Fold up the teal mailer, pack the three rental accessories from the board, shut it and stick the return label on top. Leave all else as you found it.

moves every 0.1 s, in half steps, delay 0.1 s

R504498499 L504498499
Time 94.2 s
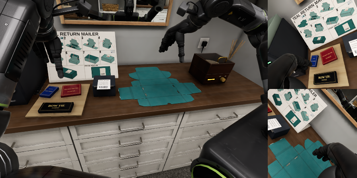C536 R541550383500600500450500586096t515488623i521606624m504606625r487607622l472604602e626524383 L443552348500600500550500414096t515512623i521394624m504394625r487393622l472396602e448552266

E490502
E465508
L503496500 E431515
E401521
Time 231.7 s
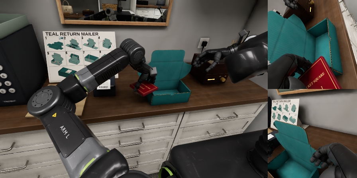C536 R592574409439570463448500585057t515511624i521583625m504583625r488584621l472586609e670574346 L520592387489598514421499439095t515507624i521397625m504398625r488400622l472402606e445572323

L603504529500540500500
L600508534500540500500
L595516543501538498500
L582536546501534498500
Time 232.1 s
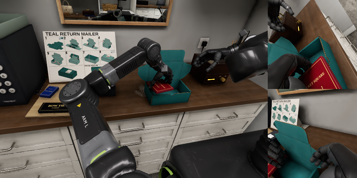C536 R592574409439570463448500585057t515511624i521583625m504583625r488584621l472586609e671574346 L540594393493599516407499463095t516507625i521397625m504398626r488400622l472402606e460573335

L566558546501530498500
L537584532e541540516
L514598515503508499500t499478503e512548502
L499578502
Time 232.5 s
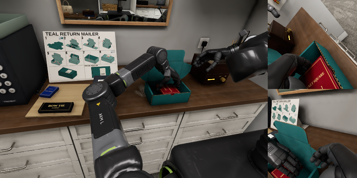C536 R592574409439570463448500585057t515511624i521583625m504583625r488584621l472586609e670574346 L552607401496599516402499479095t516507625i521397625m504398626r488402622l472402606e474579341

L497546498
L498524496
L498522496t500484503i500510503m500506501
L499514497t500495501i500503501m500502500
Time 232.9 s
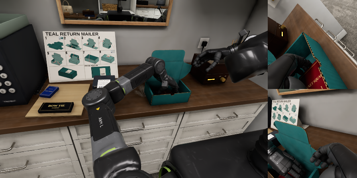C536 R592574409439570463448500585057t515511624i521583625m504583625r488584621l472586609e671574346 L552617401496598517402500480095t515507624i521397625m504398626r488402622l472402606e473585340

Lt500501500i500499500m500499500r500499500
Li500499500m500498500r500498500l500499499
Lt501500500i500498499m500498500r500497500l500498499
L497504498t500501500m500497500l500497499
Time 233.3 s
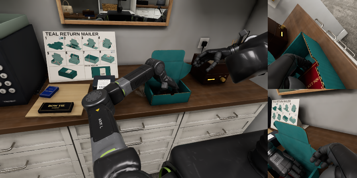C536 R592574409439570463448500585057t515511624i521583625m504583625r488584621l472586609e670574346 L552617401497598518402501479096t515510624i521395625m504396626r488401622l472402605e473586340

Lt500504498i500495497m500494497r500491499l500494497
Lt500506497i500496498m500496498r500492498l500494496
Lt500504498m500496498r500492498
Lr500497499l500498498
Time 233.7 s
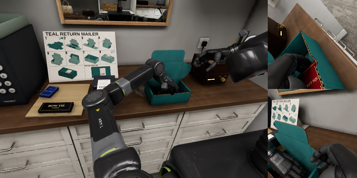C536 R592574409439570463448500585057t515511624i521583625m504583625r488584621l472586609e670574346 L552618402496598518402500479096t515516621i521391622m504391624r488392621l472397603e473586340

Ll499496498
hold
Lm500501500
Lt500499500
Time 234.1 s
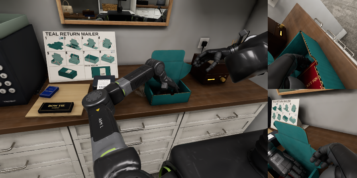C536 R592574409439570463448500585057t515511624i521583625m504583625r488584621l472586609e670574346 L552618401496598517402500479096t515516621i521391622m504390623r488390620l472394601e473586340

hold
Ll500499499
hold
hold
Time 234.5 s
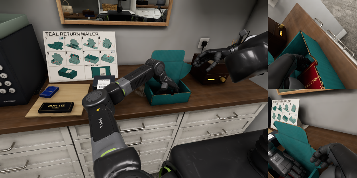C536 R592574409439570463448500585057t515511624i521583625m504583625r488584621l472586609e670574346 L552618401496598517402500479096t515515621i521391622m504391623r488390620l472395602e473586340

Ll500498499
Ll500499499
Ll500498499
L497498498l499498499
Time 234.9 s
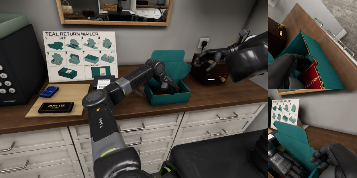C536 R592574409439570463448500585057t515511624i521583625m504583625r488584621l472586609e671574346 L552618401496598517402500479096t515515621i521391622m504391623r488390620l472395602e473586340

hold
hold
Ll500499499
hold
L499482497
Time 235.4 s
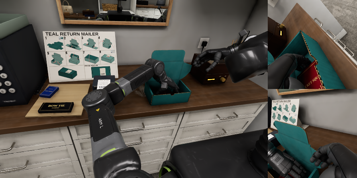C536 R592574409439570463448500585057t515511624i521583625m504583625r488584621l472586609e671574346 L552618401496598517402500479096t515515621i521391622m504391623r488390620l472394601e473586340

L501456498498500499500l499497498
L500434500
L500428500
L490424490500496500500t500496502i500504502m500504502r500506501l500505503
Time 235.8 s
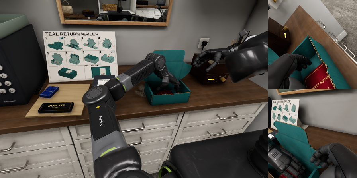C536 R592574409439570463448500585057t515511624i521583625m504583625r488584621l472586609e670574346 L552610402496599517402500479096t515515621i521391622m504391623r488390620l472393601e474583341

L474416476500490500500
L449420460500484500500t500492503i500509503m500508502r500510501l501508504e451458481
L424440448498476499500t500490502i500510502m500511501r500512501e424470464
L404466446499470497500i500508501m500512500r500512500l500505502e409486450
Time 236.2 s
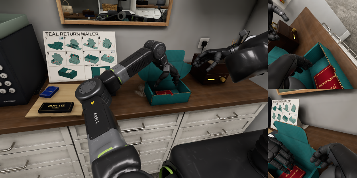C536 R592574409439570463448500585057t515511624i521583625m504583625r488584621l472586609e670574346 L546595397495599516404500472096t515509624i521398625m504397625r488399621l473403606e470575340

L392482450499466497500t500495500i500505500m500510500r500505500l499503501
L388490459497464498500t500496500i500504500m500505500r500503500
L387494464497464498500t500496500i500505500
L385494467497464498500t500495500i500504500m500501500r500502500
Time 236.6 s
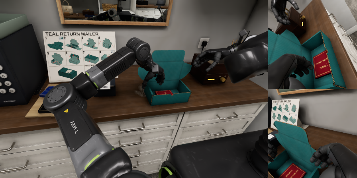C536 R591574409439570463448500585057t515511624i521583625m504583625r488584621l472586609e670574346 L525592388493599514413501451079t515501625i521406625m504409625r488408622l473410609e452574329

L385496467498466499500t500495500i500502500m500502499
L384494469498466499500t500499500i500501500m500501500e436496422
L381496471498464499500t500496500i500503500m500501500
L381498474498464499500t500501500i500501500m500499500
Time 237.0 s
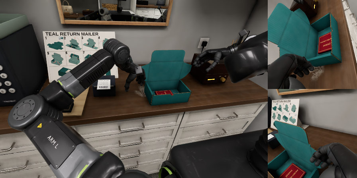C536 R592574409439570463448500585057t515511624i521583625m504583625r488584621l472586609e671574346 L500591382492599511429502429072t515496625i521410625m504410625r488409621l473411609e435574310

L381500479498464499500
L385500481498466499500t500502500i500499500
L381500483497464498500
L380500480498464499500
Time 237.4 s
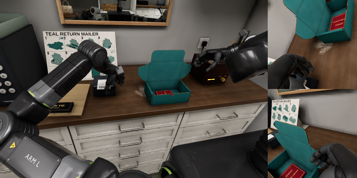C536 R591574409439570463448500585057t515511624i521583625m504583625r488584621l472586609e670574346 L480591378491599508446502416072t515497625i521410625m504409625r488409621l473411609e428575299

L380500480498464499500e478494437
L383500480498464499500e482494442
L382500481498464499500e485496445
L384502482498464499500e488498452
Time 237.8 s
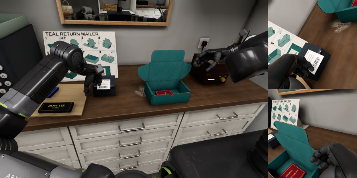C536 R591574409439570463448500585057t515511624i521583625m504583625r488584621l472586609e670574346 L453592375490599504471501404072t515497625i521410625m504409625r488409621l473411609e423575284

Re501496498 L384502482498466499500e491498456
L385508481498466499500
L387522477500466500500
L392540476500466500500
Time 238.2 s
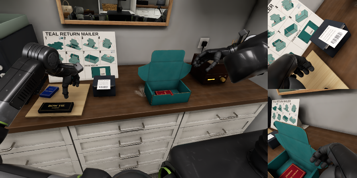C536 R591574409439570463448500585057t515511624i521583625m504583625r488584621l472586609e671573346 L433593372491600501491500400072t515497625i521410625m504409625r488409621l473411609e422574277

L399554475498468499500
L426550481498476499500
L460530489
L490506494
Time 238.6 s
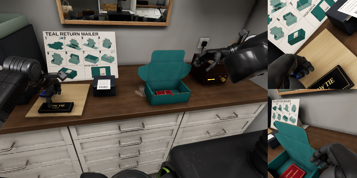C536 R591574409439570463448500585057t515511624i521583625m504583625r488584621l472586609e671573346 L415603368492600499510499401072t515497625i521410625m504409625r488409621l473411609e421576269

hold
hold
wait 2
L503498499
L504498500
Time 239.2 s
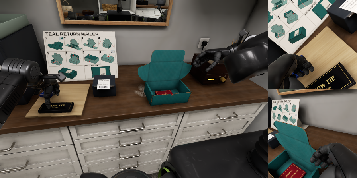C536 R591574409439570463448500585057t515511624i521583625m504583625r488584621l472586609e671573346 L415603367492600499510499400072t515497625i521410625m504409625r488409621l473411609e421576269

hold
hold
hold
L503528499i500499500r500499500
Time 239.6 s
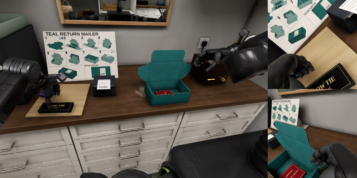C536 R591574409439570463448500585057t515511624i521583625m504583625r488584621l472586609e671573346 L416603368492600499510499400072t515497625i521410625m504409625r488409621l473411609e421576269

L504558500502500501500
L503566499
L501550498
L501526498
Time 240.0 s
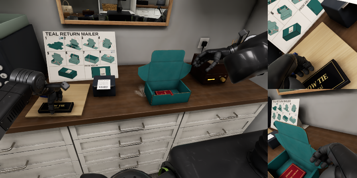C536 R591574409439570463448500585057t515511624i521583625m504583625r488584621l472586609e671573346 L416613368491600499510500400073t515497625i521409625m504409625r488408621l473411609e421578267

hold
hold
L501498498t500498500i500502500m500503500r500503500l500501500
Lt500493500i500508500m500509500r500509500l500507500
Lt500489500i500512500m500512500r500512500l499510500
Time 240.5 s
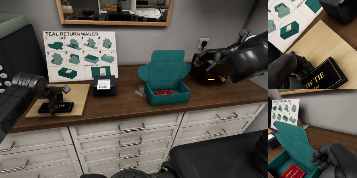C536 R591574409439570463448500585057t515511624i521583625m504583625r488584621l472586609e671573346 L416616368491600499510500400071t515496625i521410625m504411625r488410621l473413610e421578267

Lt500489500i500512500m500511500r500512500
Lt500491500i500505500m500505500r500505500l499501499
Lt500502500i500505500m500499500r500499500l500500499
Lt500493499i500503499m500502499r500501500l500501500
Lt501484498i500508499m500505499
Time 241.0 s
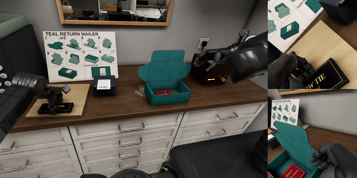C536 R591574409439570463448500585057t515511624i521583625m504583625r488584621l472586609e671573346 L416616368491600500510500400055t515490625i521419626m504420625r488420622l472421609e421578267

L501498498t501476497i500511499m500507499r500503500
L501486498i500512499r500503500
L501470498t500477496i500514498m500510498r500504499l500503500
L503436499
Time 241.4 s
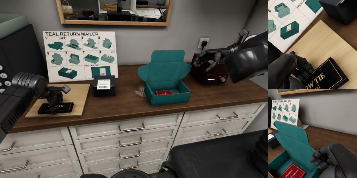C536 R591574409439570463448500585057t515511624i521583625m504583625r488584621l472586609e671573346 L416615368491600499510500400052t516487625i521420625m504420625r488420622l472422609e421578267

L503414499
L501428498t500476496m500508499r500503500
hold
L501494498
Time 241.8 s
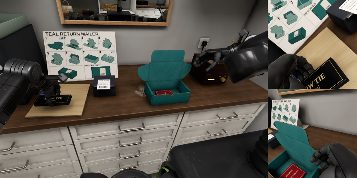C536 R591574409439570463448500585057t515511624i521583625m504583625r488584621l472586609e671573346 L416602368491600499510500400052t516488625i521421625m504421625r487421621l472425609e421576269

hold
hold
L537474507e500490512
L573452516
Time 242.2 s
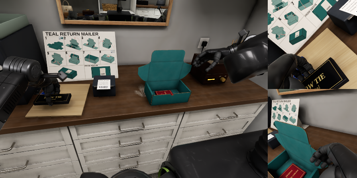C536 R591574409439570463448500585057t515511624i521583625m504583625r488584621l472586609e671573346 L416602368491600499510500400052t516488625i521421625m504421625r487421622l472425609e421576269

L601442521
L606454519499498502500
L610472517
L613486516500496500500
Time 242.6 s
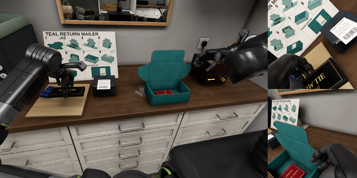C536 R591574409439570463448500585057t515511624i521583625m504583625r488584621l472586609e671573346 L435593372491600499511500401052t516488625i521421625m504421625r487421622l472425609e422574277

L613496516
L615496517
L616496515498498499500e522490570
L614496514
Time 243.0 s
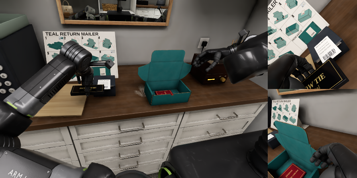C536 R591574409439570463448500585057t515511624i521583625m504583625r488584621l472586609e671573346 L457592375491600499512500401052t516488625i521421625m504421625r487421622l472425609e424574288

L614496514500496500500
L614498514
L613496516t499476496
L611496515500498500500e552484582
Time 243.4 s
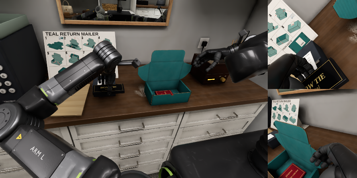C536 R591574409439570463448500585057t515511624i521583625m504583625r488584621l472586609e671573345 L482592379491600498514500401052t515488625i521421625m504421625r487421622l472425609e433572308

L611496515
L611498515500498500500
L611498519501498498500
L612500522501496498500
